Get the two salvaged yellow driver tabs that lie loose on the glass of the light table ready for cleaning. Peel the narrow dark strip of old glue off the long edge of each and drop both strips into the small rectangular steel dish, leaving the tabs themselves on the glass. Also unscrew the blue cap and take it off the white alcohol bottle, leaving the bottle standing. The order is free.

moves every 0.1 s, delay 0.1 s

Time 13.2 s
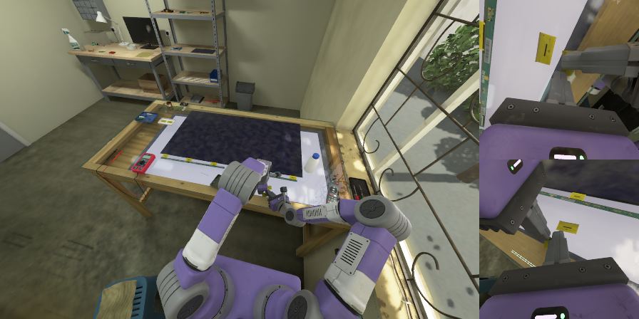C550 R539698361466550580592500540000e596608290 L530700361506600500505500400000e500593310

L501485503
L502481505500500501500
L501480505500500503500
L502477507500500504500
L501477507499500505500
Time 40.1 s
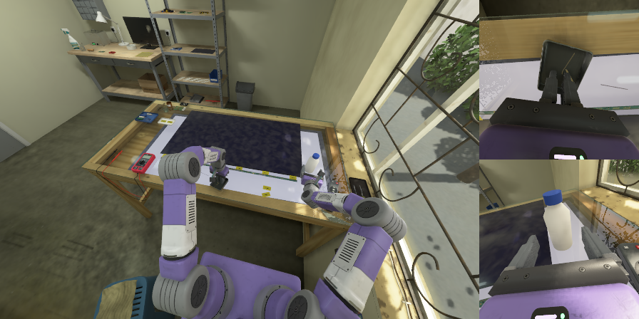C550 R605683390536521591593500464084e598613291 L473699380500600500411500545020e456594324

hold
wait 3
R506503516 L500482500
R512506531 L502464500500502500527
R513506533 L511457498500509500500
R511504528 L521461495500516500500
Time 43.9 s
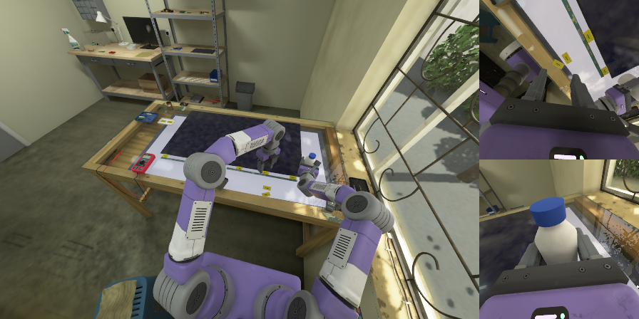C550 R600677400537521591593500462060e592612296 L532653367500600500588500547048e475588318

R461500472500502500500 L518501496500520500500
R461501471 L519501495500520500500
R461500471 L520502496500519499500
R461500472500501500500 L522502496500519499500
R461500472500502500500e483496509 L524502495500519500500
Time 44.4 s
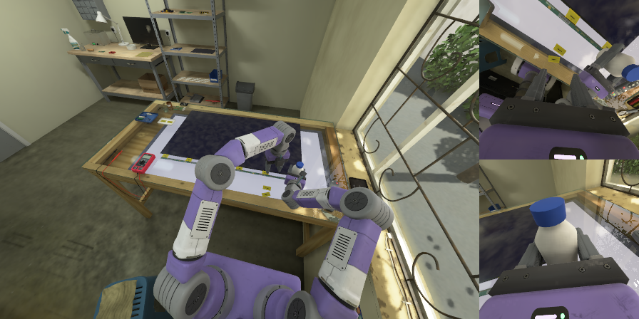C550 R579677385539521590592500460060e588606296 L542654365500600500599500513048e482592319

R461501471 L525502495500519500500
R460501471 L526503494500520500500
R463501473501501500500 L525503494500518500500
R477500484 L516501496501511500500
R492500495 L506500499501504500500
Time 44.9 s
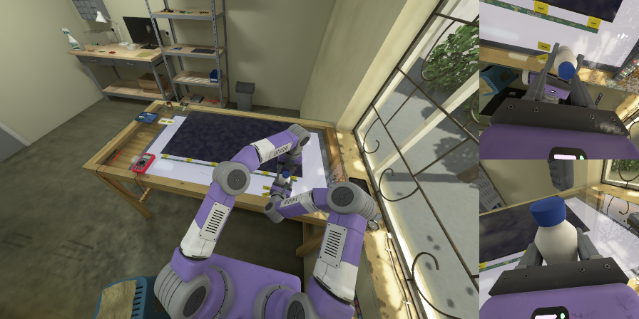C550 R559678370540521589591500459060e580606301 L555656362500600499598500479048e493599319

R499500500 L500500501
hold
hold
hold
L500507500500508500500
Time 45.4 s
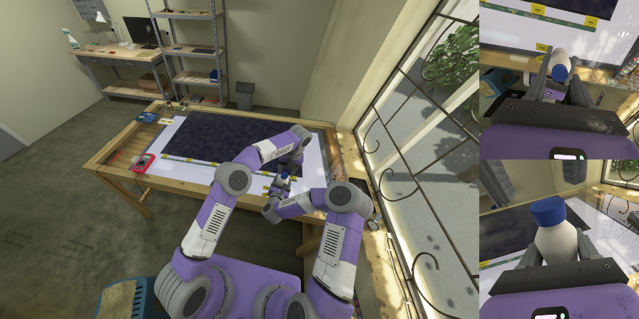C550 R559677370541521589591500458060e579607302 L555656362500600500597500477048e495600318

L501514501500516500500
L500516501500520500500
L500513501500519500500
L500508499500512500500
hold
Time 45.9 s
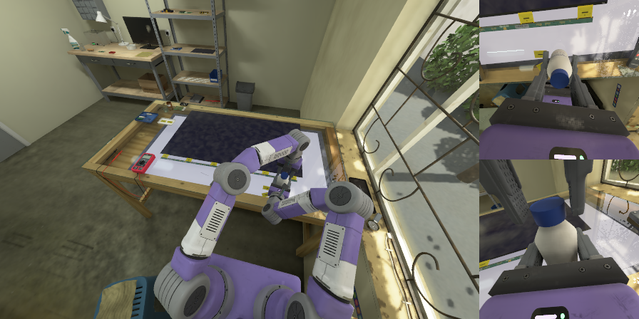C550 R559678370541521589591500458060e579607302 L555662362500600500587500451048e494602320

L500500500
L500500500500500500494
L500500500
hold
L500500500500499500494
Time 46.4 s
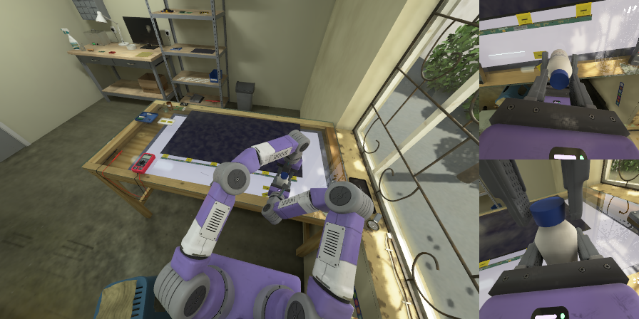C550 R559678370541521589591500458060e579607302 L555662362500600500586500449042e493602320

hold
L500500500500500500494
hold
L500500500500500500494
hold
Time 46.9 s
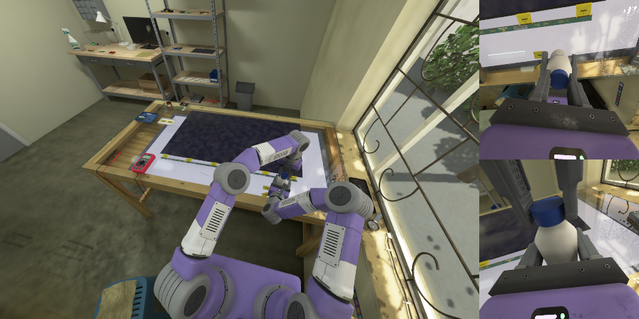C550 R559678370541521589591500458060e579607302 L555662362500600500586500450034e494602320

L500500500500500500494
hold
hold
L500499500500477500500
L500499500500454500500
